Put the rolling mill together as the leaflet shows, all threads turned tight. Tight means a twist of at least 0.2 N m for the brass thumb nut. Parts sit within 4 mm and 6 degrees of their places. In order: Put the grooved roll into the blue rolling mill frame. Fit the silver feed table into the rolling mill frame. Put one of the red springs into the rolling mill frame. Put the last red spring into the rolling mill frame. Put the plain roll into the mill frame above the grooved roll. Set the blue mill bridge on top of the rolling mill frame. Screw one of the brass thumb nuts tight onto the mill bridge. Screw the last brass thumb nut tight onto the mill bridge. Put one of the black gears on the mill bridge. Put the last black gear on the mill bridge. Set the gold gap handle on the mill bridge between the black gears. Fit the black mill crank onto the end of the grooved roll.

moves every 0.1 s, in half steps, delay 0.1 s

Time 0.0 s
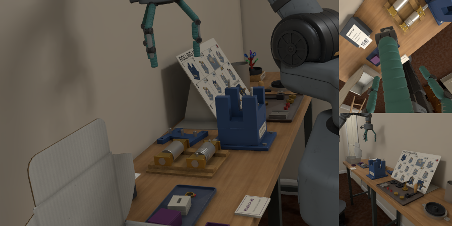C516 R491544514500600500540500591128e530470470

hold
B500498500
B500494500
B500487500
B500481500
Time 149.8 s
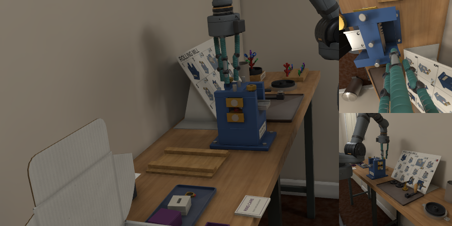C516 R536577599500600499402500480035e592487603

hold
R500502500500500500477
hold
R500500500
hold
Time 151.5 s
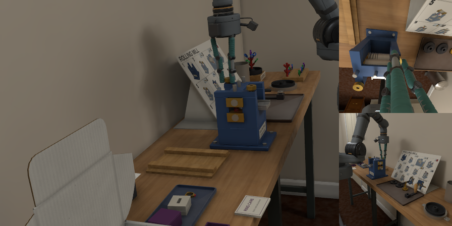C516 R536578599500600499466501594026e592486603

R500498500500606500500e500504504
R500498500501606498500
R500498500500604500500
R500498500501606498500
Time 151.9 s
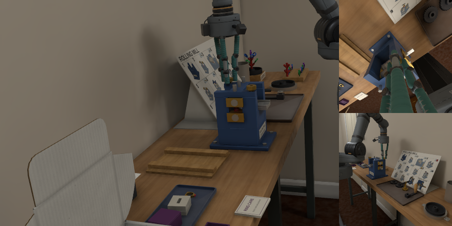C516 R536578599500600499543500590026e592487603

R500498500501606498500
R500498500501606498500
R500498500501588498500
R500498500500560500500
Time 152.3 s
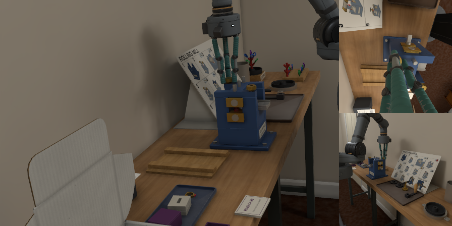C516 R536578599501600499595500532026e592486603

R500498500500540500500
R500498500500532500500
R500498500500530500500
R500498500501530498500
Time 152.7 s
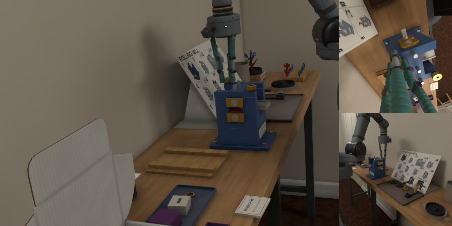C516 R536578599501600499600499496026e592486602

R500498500501530498500
R500498500500532500500
R500498500500528500500
R500500500500520500500
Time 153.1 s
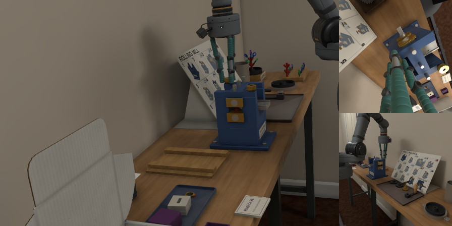C516 R536578599501600499596499474026e592486602

R500500500500496500500
hold
hold
hold
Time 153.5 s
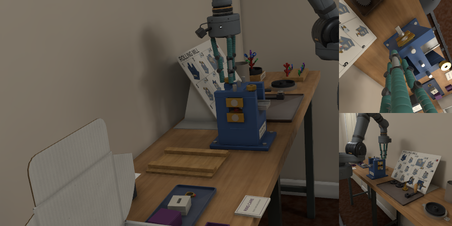C516 R536578599501600499595499470026e592486602

hold
R500500500500502500500
R500500500500504500500
R500500500500508500500
R500500500500508500500
hold
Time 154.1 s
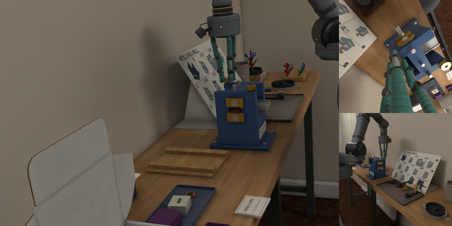C516 R536578599501600499595499468026e592486602

hold
R500500500500504500510
hold
hold
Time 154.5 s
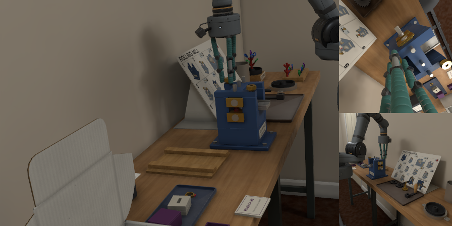C516 R536578599501600499594499466029e592486602

hold
R500490500
R500474500
R503456504500498500500
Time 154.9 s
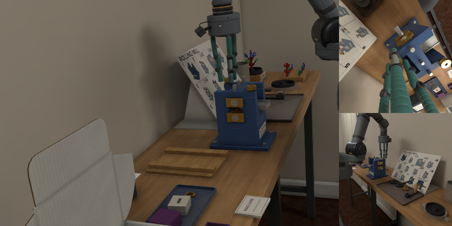C516 R536576599501600499594499466036e592486602

R505440512500496500500
R515464531500492500500
R528514553500484500500
R539550571501478498500
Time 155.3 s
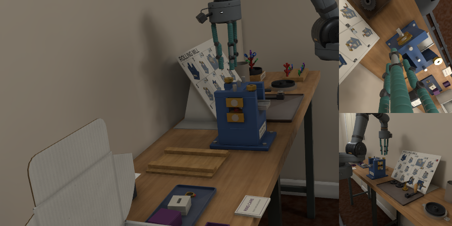C516 R539568603500600499596500470036e596484603

R542558574500478500500
R540558573500478500500
R539558572500478500500
R539558575502478501500
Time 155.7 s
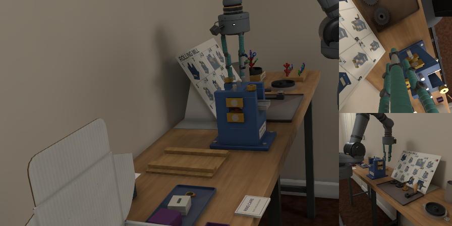C516 R548581619501600499599499487036e601484610

R540558573502478501500
R539562568500480500500
R533572561500482500500
R524576549502486501500
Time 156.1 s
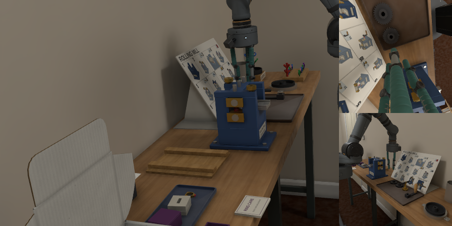C516 R556595635501600499600499503036e602487618

R518578534502490501500
R511568517502494501500e481532524
R503552506
R502530501
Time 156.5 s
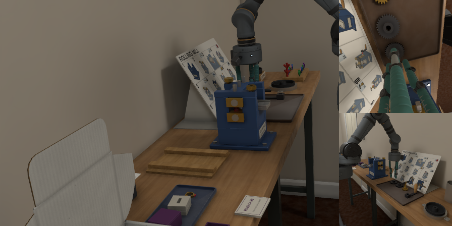C516 R560611641501600500599499510036e597493625

hold
hold
R500500500
hold
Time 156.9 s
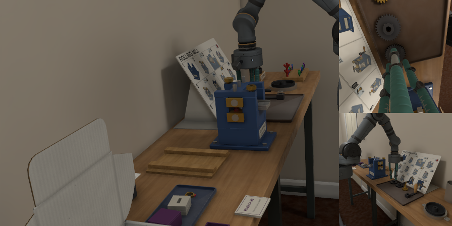C516 R560613641500600500599500510036e596495626

R500506500500500500503
R500514500500498500500
R501520498
R501524498499498502500
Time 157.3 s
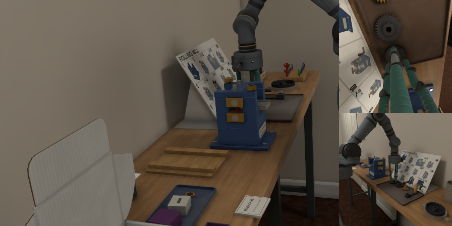C516 R560615641500600500599500511039e595496627

R500522500
R502516501
R500510500
hold
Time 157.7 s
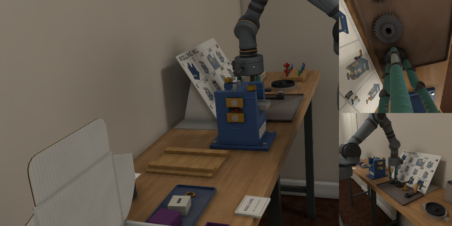C516 R560619641500600500599500512039e593498628

hold
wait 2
R500500500500500500479
hold
hold
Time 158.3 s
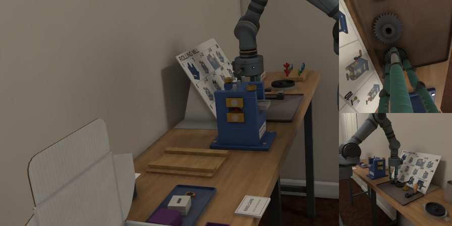C516 R560620641500600500599501512039e593499628

hold
hold
hold
hold
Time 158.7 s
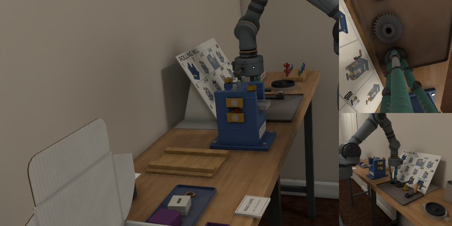C516 R560620641500600500599501512025e593499628

hold
R500490500500500500490
R500474500
R500448500
R500424500
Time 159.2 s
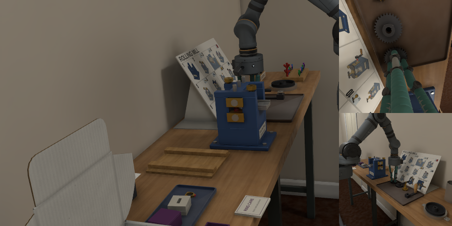C516 R560617641499600500599501512024e594497627

R500406500
R500398500
R500398500
R498396495
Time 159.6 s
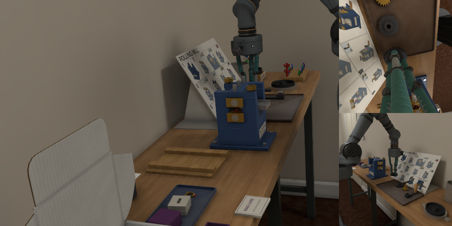C516 R560598641499600500599501512024e603489623

R493400483
R488406467
R482420445
R475440423499500497500
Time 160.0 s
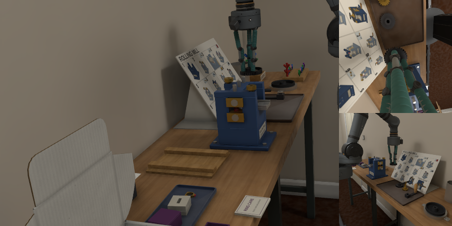C516 R559576638499600500599501512024e611484617

R470462407
R468480402
R469492400
R468496399
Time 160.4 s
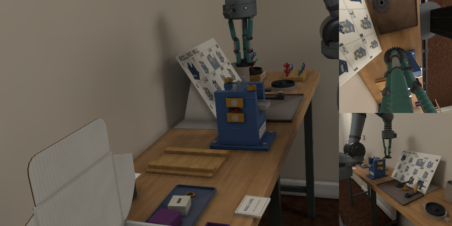C516 R553567619500600500599500512024e609482609

R468498399
R468498399e469504472
R469496400
R471496401
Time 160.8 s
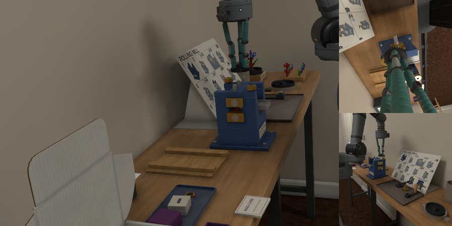C516 R546567597501600500599499512024e603482602

R469496404
R470498412
R480504431
R488514458
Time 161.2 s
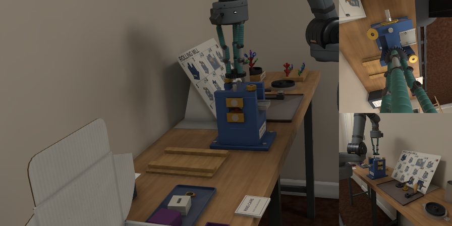C516 R539566576501600500599499512024e594483593

R494516481
R498508495
hold
hold
